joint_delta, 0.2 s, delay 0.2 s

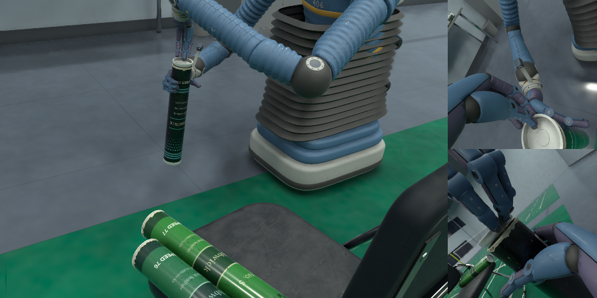R joints 36 35 -38 116 16 -8 106, 691 -11 498, 17 98 1, 98 -17 4, 62, tips 9 5 144, 22 83 141, 6 80 142, -10 86 138. L joints 90 24 -65 104 93 -87 -50, 678 -61 580, 9 5 -99, 56 82 10, 0, tips 15 -33 144, 23 -48 142, 6 -49 142, -10 -44 138. Torso joints 52. Camera 1385 1251 1080, -49 -71 -50, -84 53 7

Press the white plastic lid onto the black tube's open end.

R500500500500500500500484t502520502i499483498m500496499r500496499 L485504516491525509479499t502485499i498509496m499505497r500500500
